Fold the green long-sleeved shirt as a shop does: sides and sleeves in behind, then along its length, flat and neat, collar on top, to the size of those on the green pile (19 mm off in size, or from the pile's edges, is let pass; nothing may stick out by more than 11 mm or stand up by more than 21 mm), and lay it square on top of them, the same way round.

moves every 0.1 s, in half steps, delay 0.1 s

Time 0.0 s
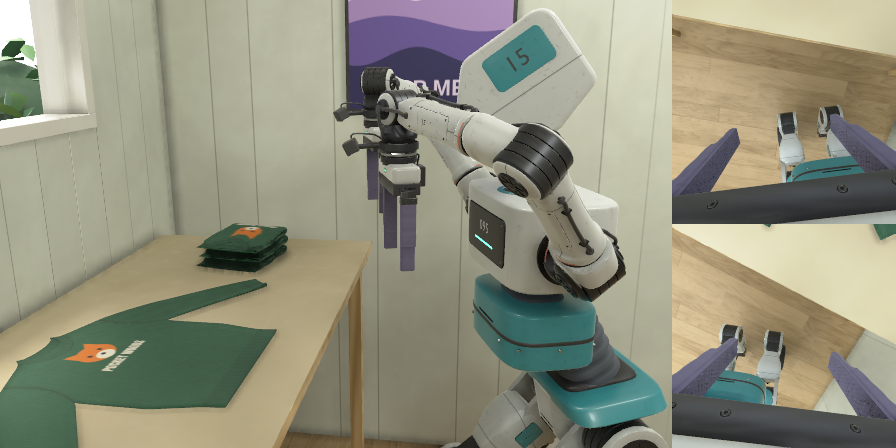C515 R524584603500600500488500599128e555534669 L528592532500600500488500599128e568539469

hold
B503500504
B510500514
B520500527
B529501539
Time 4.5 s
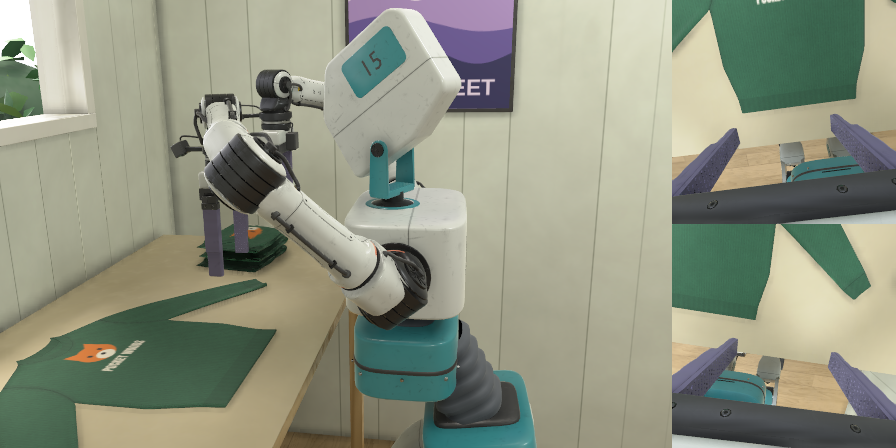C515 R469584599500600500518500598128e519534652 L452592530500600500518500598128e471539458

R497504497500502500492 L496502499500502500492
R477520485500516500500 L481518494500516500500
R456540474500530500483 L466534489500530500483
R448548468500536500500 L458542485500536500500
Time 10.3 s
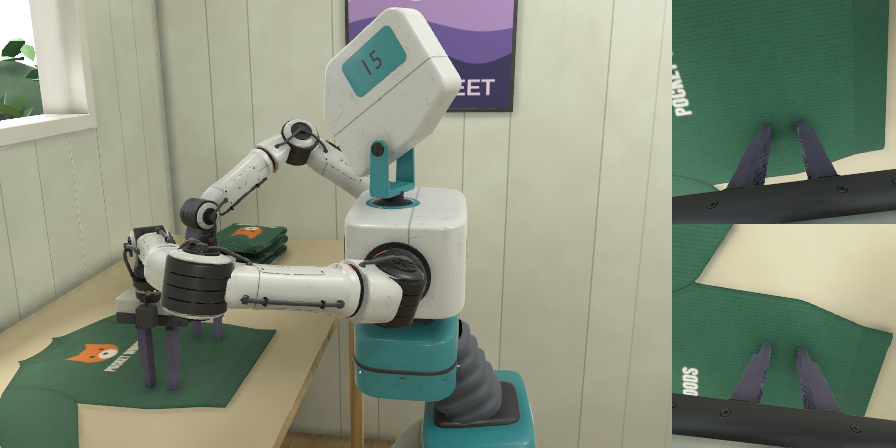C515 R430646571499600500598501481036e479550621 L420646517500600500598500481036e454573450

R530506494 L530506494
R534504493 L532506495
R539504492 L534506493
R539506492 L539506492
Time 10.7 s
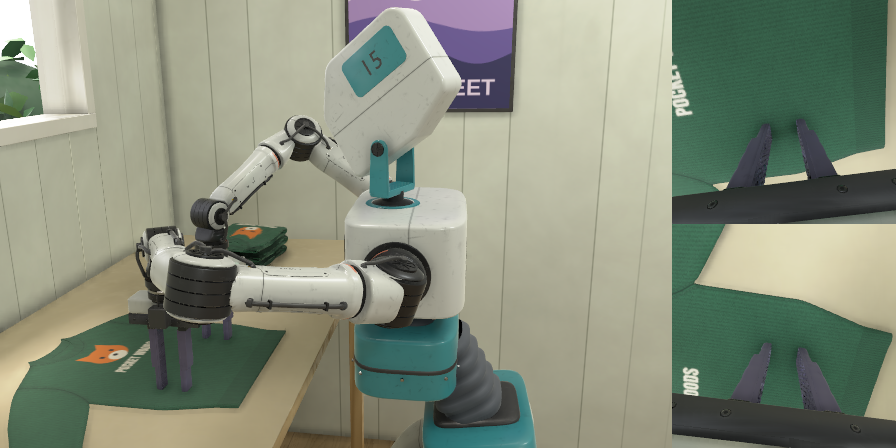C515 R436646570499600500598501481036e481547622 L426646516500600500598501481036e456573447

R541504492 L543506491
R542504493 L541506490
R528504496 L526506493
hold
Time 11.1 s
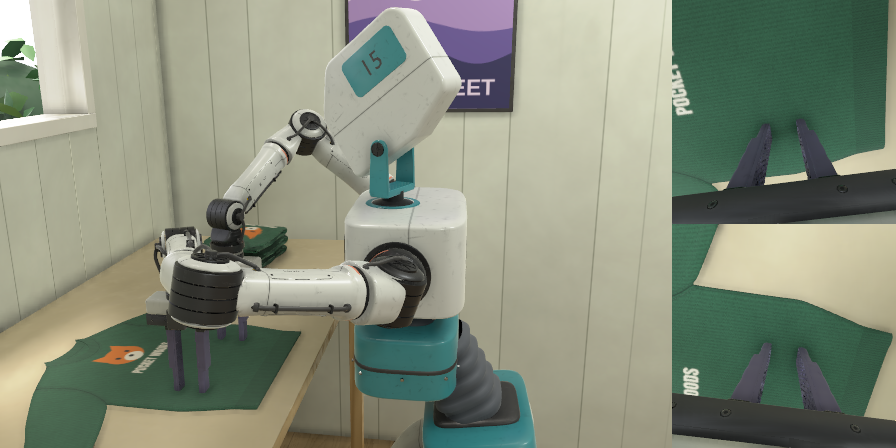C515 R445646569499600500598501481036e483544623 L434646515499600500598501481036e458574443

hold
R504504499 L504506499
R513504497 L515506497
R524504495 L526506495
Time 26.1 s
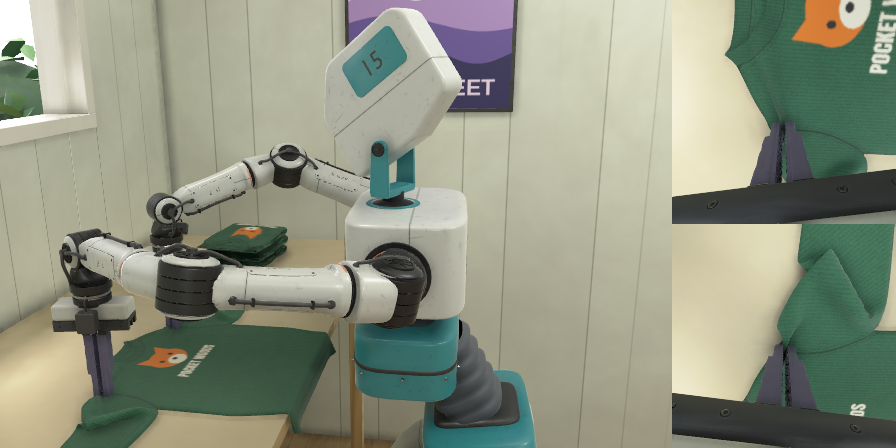C515 R409646585500600500595500468005e472563623 L395646512500600500600500500006e449578460

R500478500502498500500 L500478500
R500476498 L500476500500502500495
R502474498 L502474500
R502472498500498500500 L502472500500502500500
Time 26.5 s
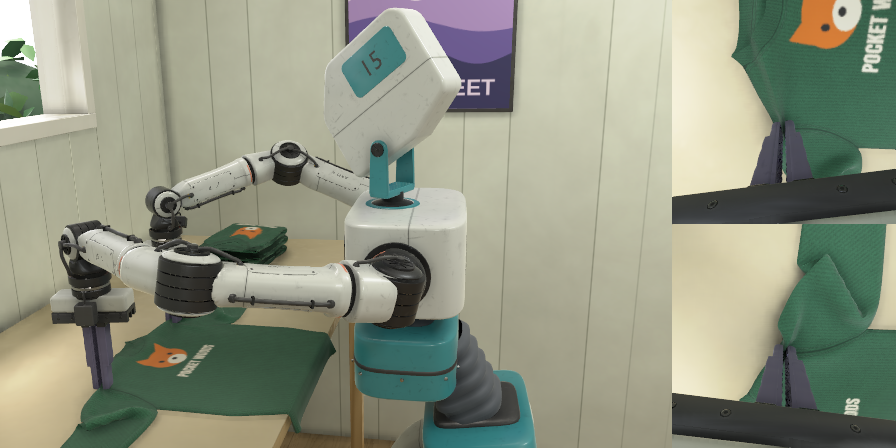C515 R409642585500600500595500469005e473561622 L395642512500600500600500499006e449576460

R502472498 L502470500500504500500
R502470498500498498500 L504468501500504500500
R504466499500496498500 L506466501500504500500
R506462499 L506464501500504500500
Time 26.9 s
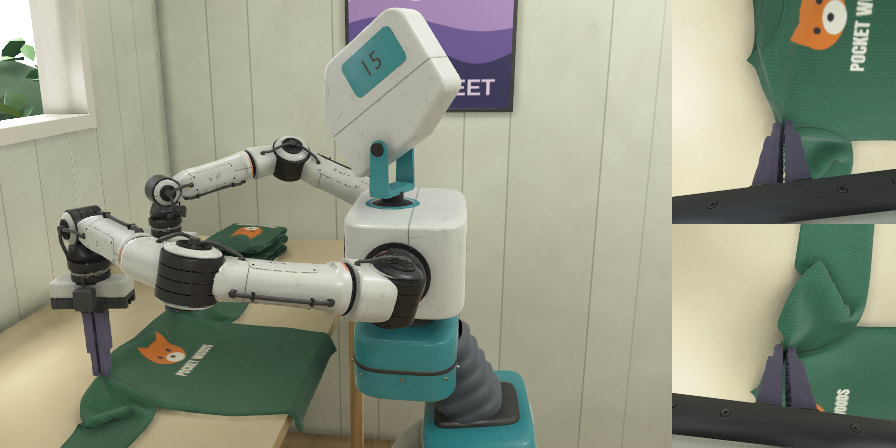C515 R409635585501600500595500470005e474559622 L395635512500600500600500497004e450573461

R506462499500498500500 L506462499500504500500
R507460497 L506458499500504500500e508474502
R509456498500498500500 L509456498500504500500e505476503
R509454498500496500500 L510454500500504500500e505480503
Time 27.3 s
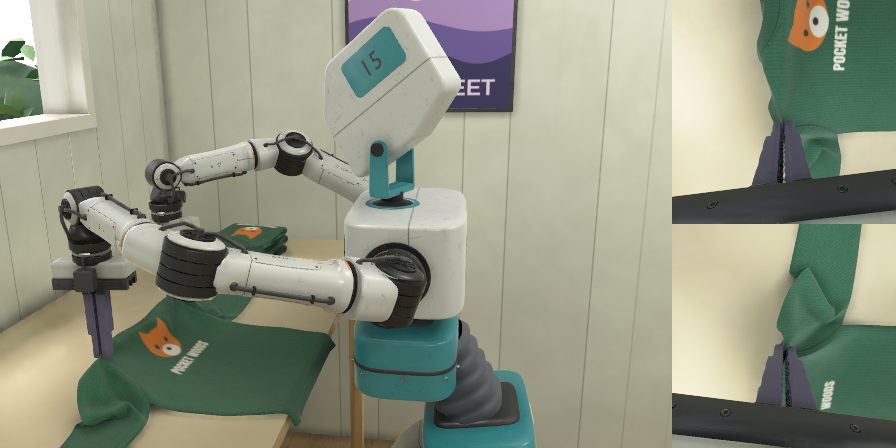C515 R411627585501600501596499472005e475555622 L397626512500600500600500493004e451569461

R509452498 L509454498498504500500
R509450498500498500500 L509450498500504500500
R509448498500498500500 L513448499500504498500
R511446496 L513446499500504498500
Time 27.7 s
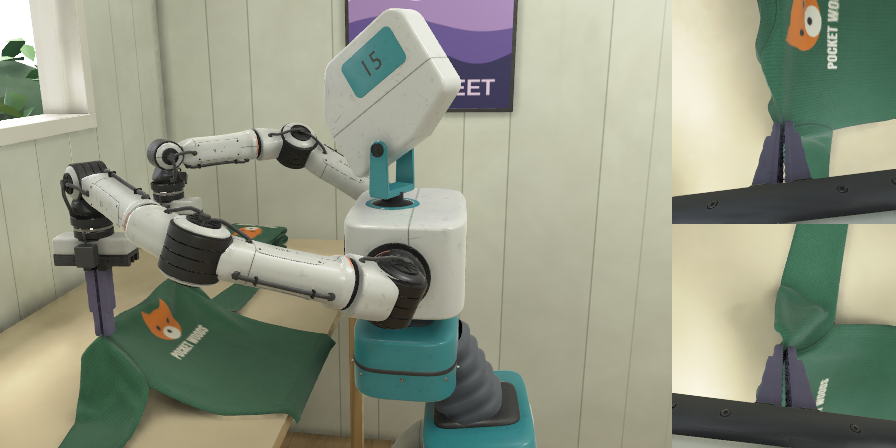C515 R412617584501600500596500474005e478551621 L399617512500600500600500491004e452565461

R513444497500498500500 L513444499500504500500
R513442497500496500500e513476486 L513440499500504500500
R513438497e512476480 L513440499498504500500e515460514
R513438497500498498500 L515438499498504500500e521452515
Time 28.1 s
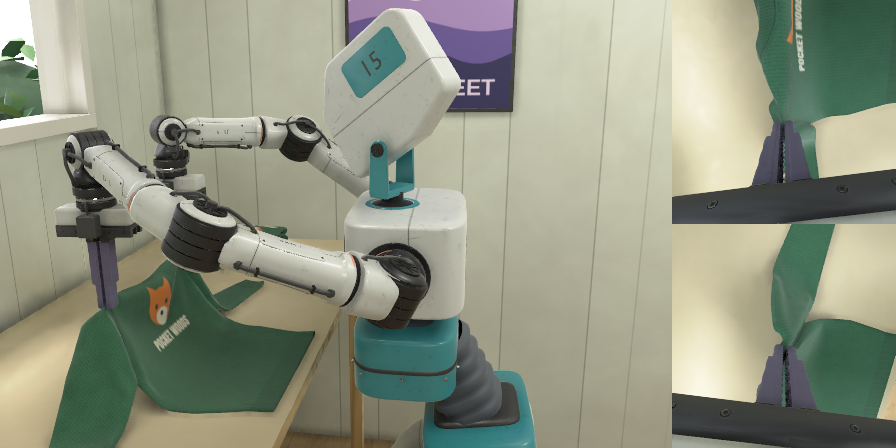C515 R415605584500600500597500476005e480546619 L401605512500600500599500488004e454560463

R513442497500498498500 L515440499500504500500e520458512
R509464498 L509462498e512476509
R502488498 L502488498
hold
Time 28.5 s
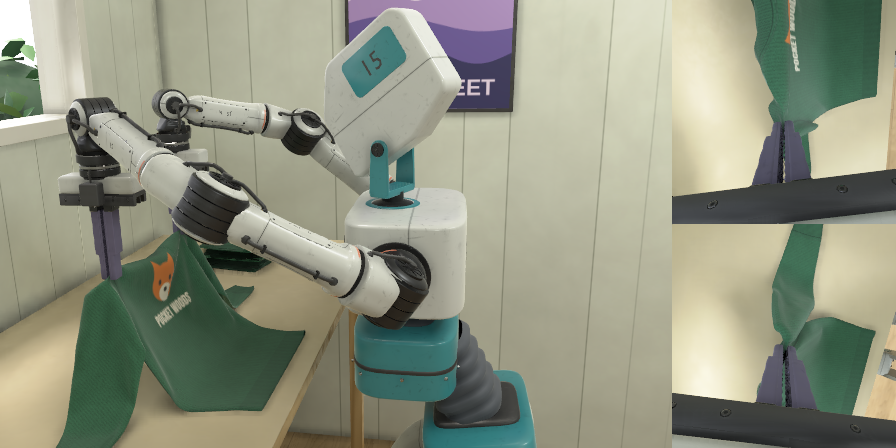C515 R418591583501600500597499477005e482543615 L405591511500600500599500485004e457551466

hold
hold
hold
hold
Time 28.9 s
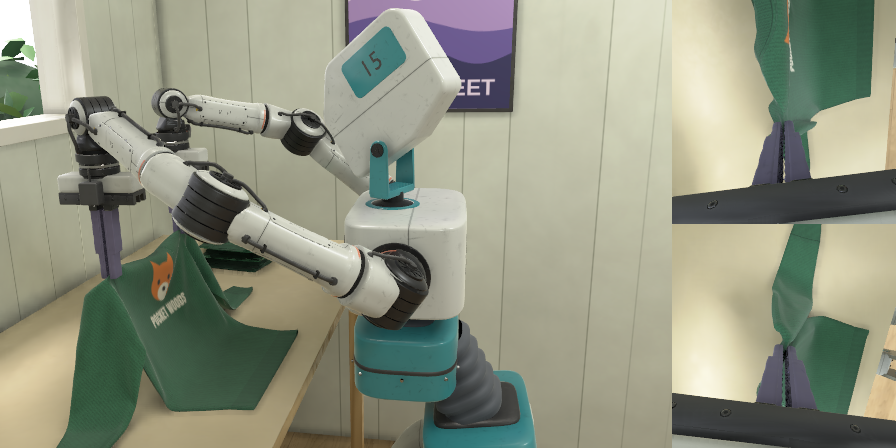C515 R418591583501600500597499477005e482543615 L404591511500600500599500485004e457551466

hold
hold
hold
hold
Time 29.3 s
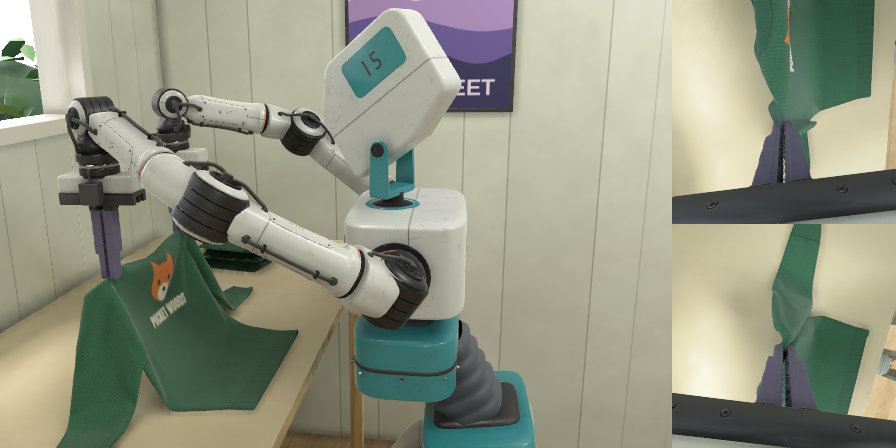C515 R418591583501600500597499477005e482543615 L404591511500600500599500485004e457551466

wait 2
R500494500e501490504 L500494500e500492500
R500482500e501480504 L500482500e500482500
R500472500e502472502 L500472500e500472500
R500464500e502464502 L500464500e500464500
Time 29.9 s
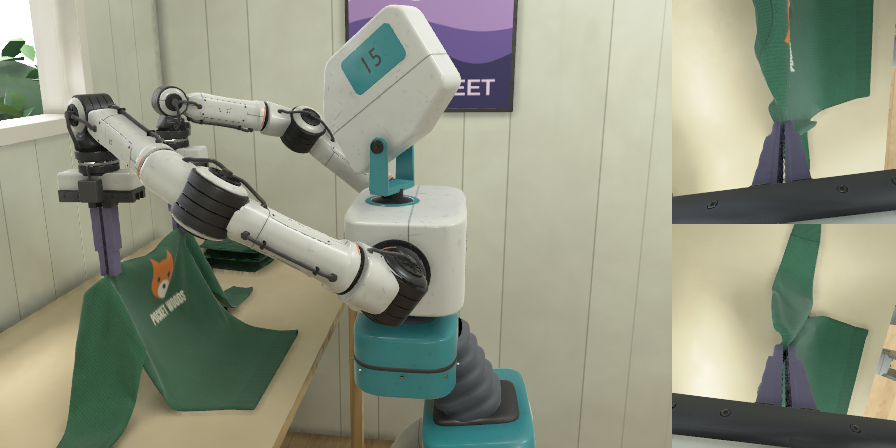C515 R418589583501600500597499477005e482541615 L404589511500600500599500485004e457549466

R500456500e502456500 L500454500e502456500
R500448500e503454497 L502446500e501452504
R500446500e501454496 L500446500e501454504
R500450500e502456498 L500452500e502454502
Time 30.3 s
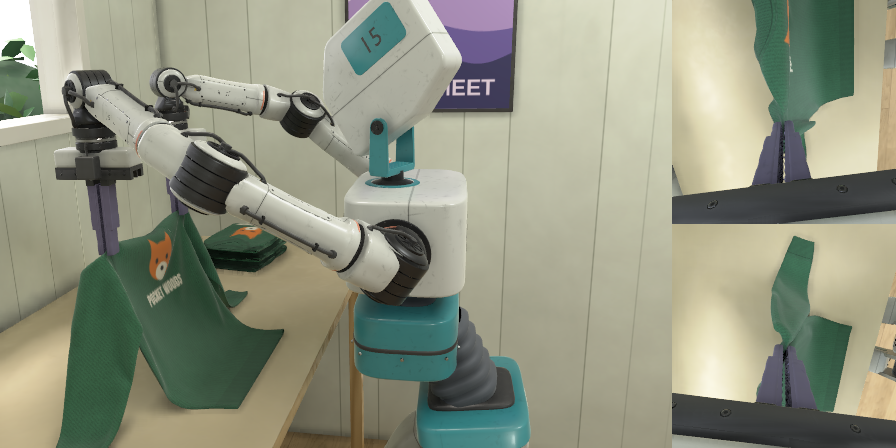C515 R418581583501600500597499477005e482532615 L404581511500600500599500485004e457540466

R500456500e502456500 L500456500e502456500
R500458500e502456502 L500458500e500458500
R500454500e502456500 L500456500e500456500
R500454500e502456500 L500456500e500456500
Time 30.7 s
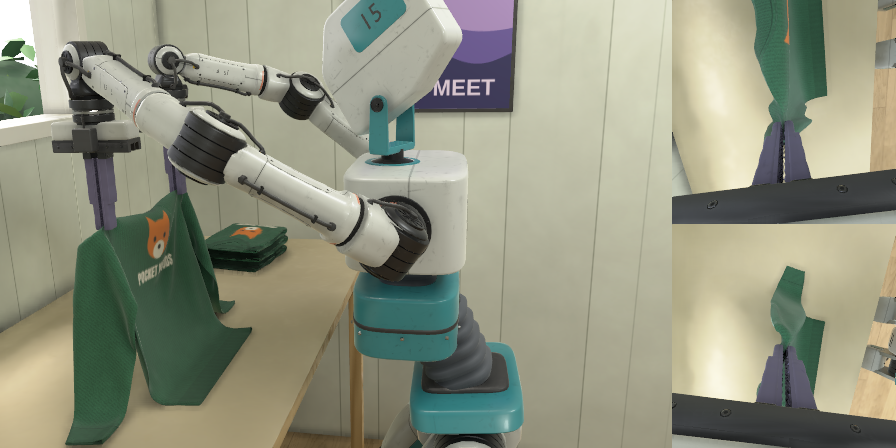C515 R418570583501600500597499477005e482522614 L404570511500600500599500485004e457530467

R500458500e502456502 L500456500e500456500
R500456500e502456502 L500456500e500456500
R500454500e502456500 L500454500e500456500
R500454500e502456500 L500454500e500456500
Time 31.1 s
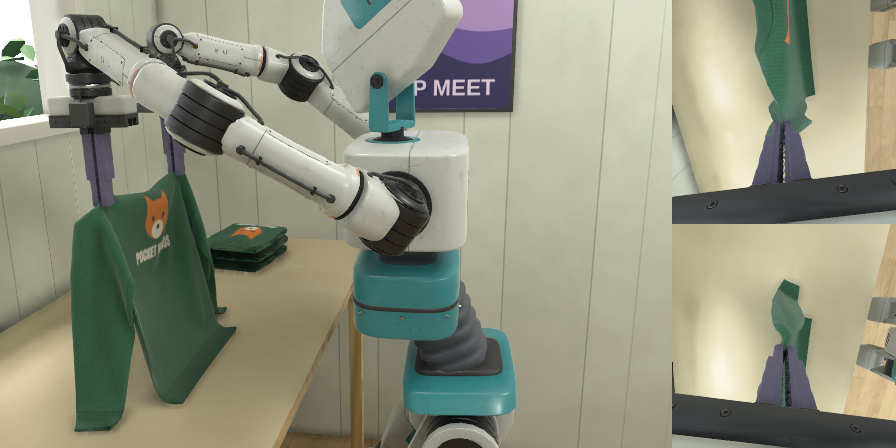C515 R418559583501600500597499477005e482512614 L404559511500600500599500485004e457520467

R500458500e502456502 L500458500e500456500
R500456500e502456502 L500456500e500456500
R500458500e502456502 L500456500e500456500
R500460500e501456504 L500460500e500458498
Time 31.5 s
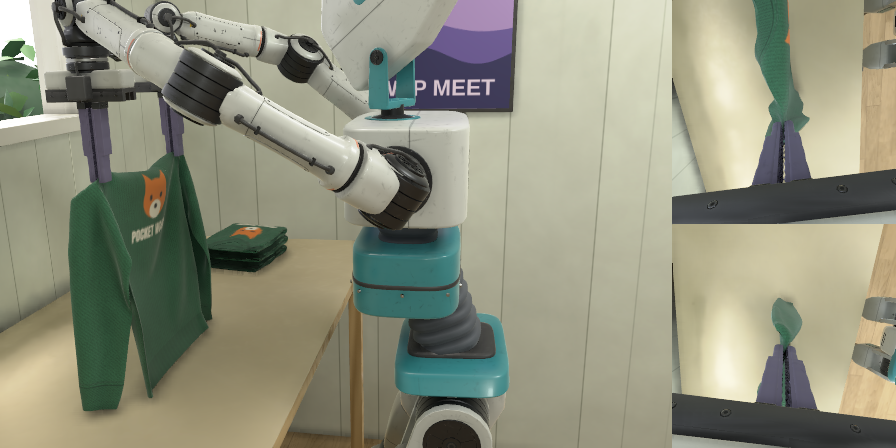C515 R418549583501600500597499477005e482502614 L404549511500600500599500485004e457510467

R500468500e502458509 L500468500e499460494
R500478500e503468507 L500478500e501472494
R500488500 L500490500
hold
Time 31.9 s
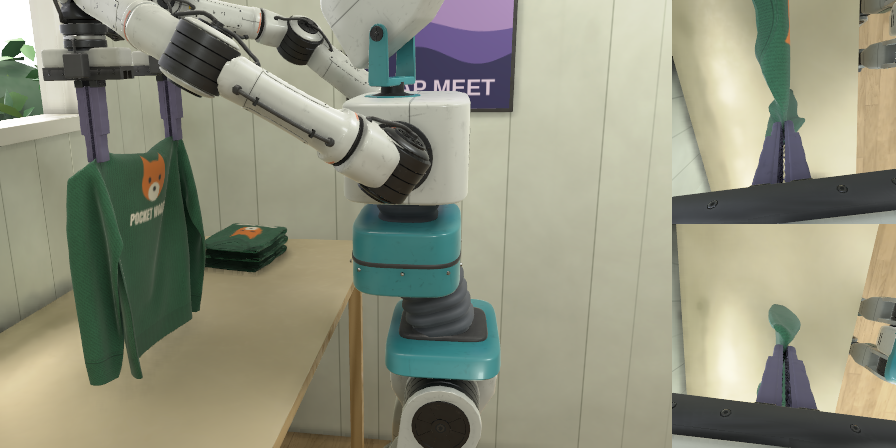C515 R418542583501600500597499477005e482493615 L404542511500600500599500485004e457501466

R500498500
hold
hold
hold
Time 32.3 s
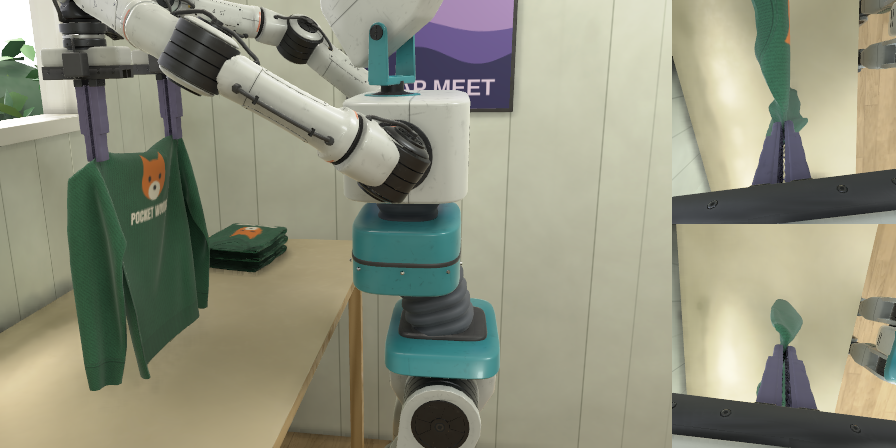C515 R418541583501600500597499477005e482493615 L404541511500600500599500485004e457501466

hold
hold
hold
hold
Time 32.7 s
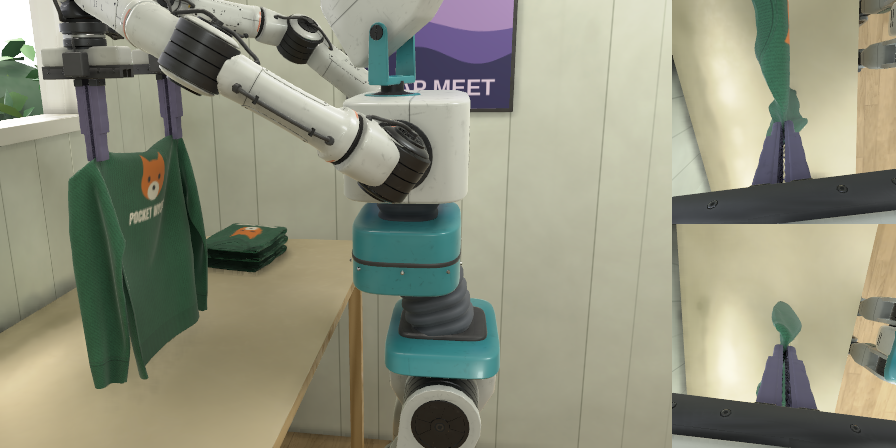C515 R418541583501600500597499477005e482493615 L404541511500600500599500485004e457501466

hold
hold
hold
hold
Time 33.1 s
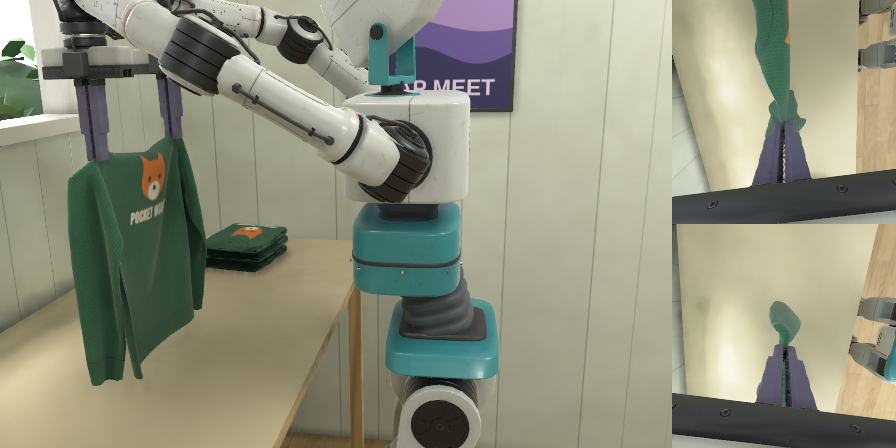C515 R418541583501600500597499477005e482493615 L404541511500600500599500485004e457501466

hold
hold
hold
hold
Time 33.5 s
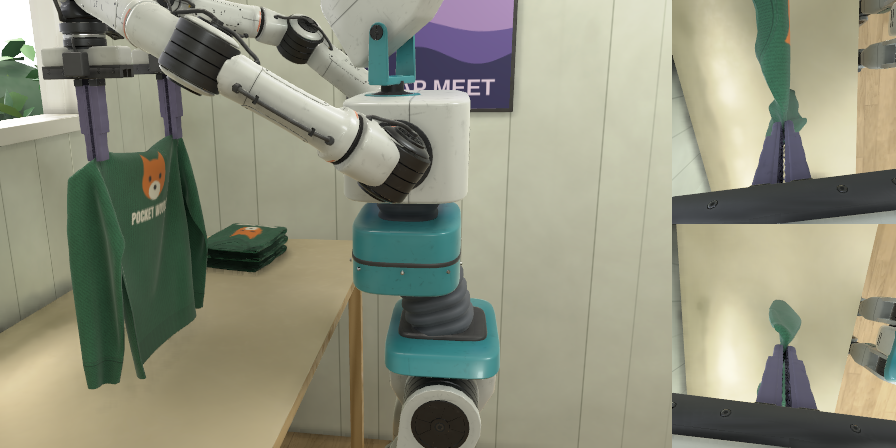C515 R418541583501600500597499477005e482493615 L404541511500600500599500485004e457501466

hold
hold
hold
hold
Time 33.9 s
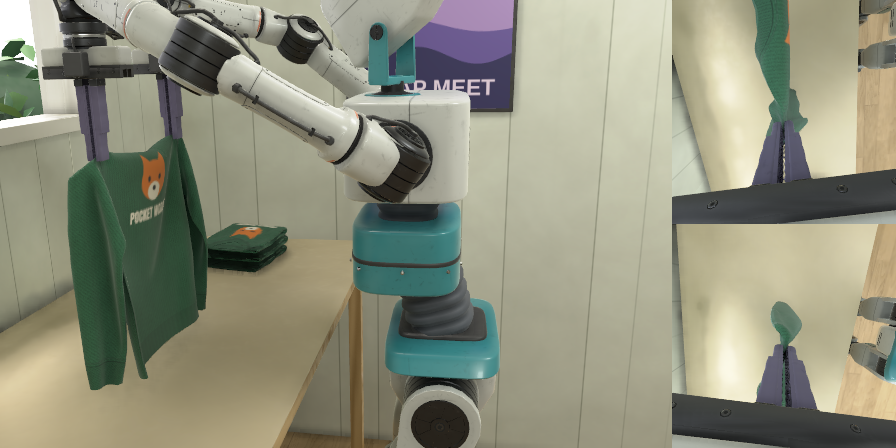C515 R418541583501600500597499477005e482493615 L404541511500600500599500485004e457501466

hold
hold
hold
hold
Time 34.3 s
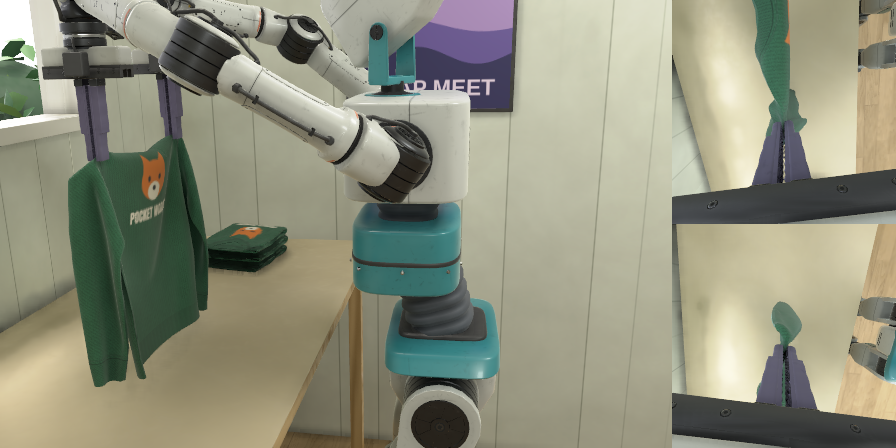C515 R418541583501600500597499477005e482493615 L404541511500600500599500485004e457501466

hold
hold
hold
hold
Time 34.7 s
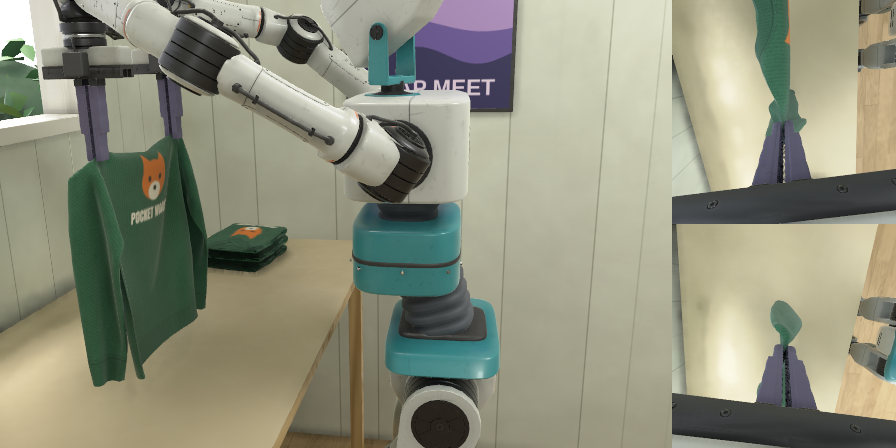C515 R418541583501600500597499477005e482493615 L404541511500600500599500485004e457501466

hold
hold
hold
hold
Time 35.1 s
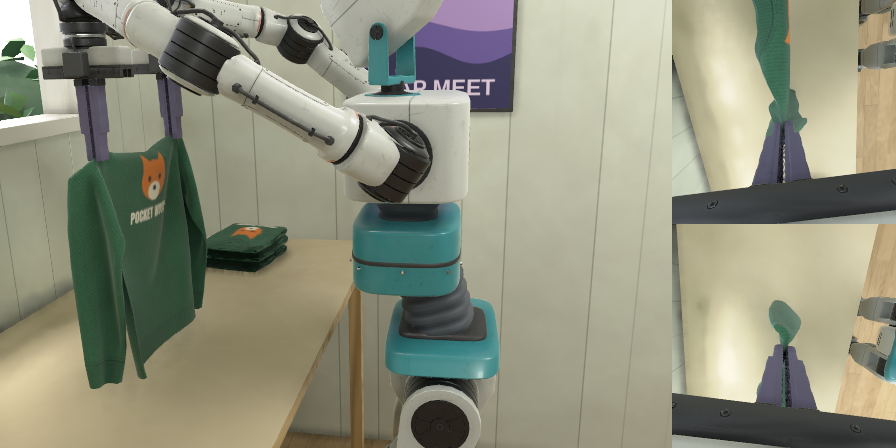C515 R418541583501600500597499477005e482493615 L404541511500600500599500485004e457501466

hold
hold
hold
hold
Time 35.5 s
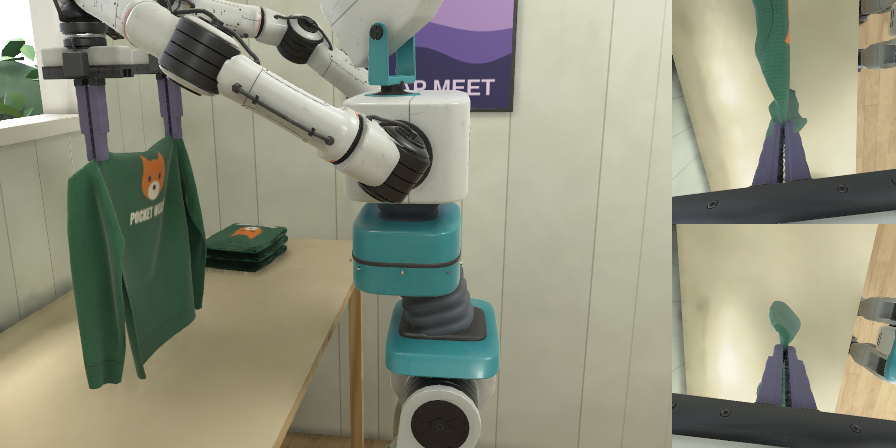C515 R418541583501600500597499477005e482493615 L404541511500600500599500485004e457501466

hold
hold
hold
hold
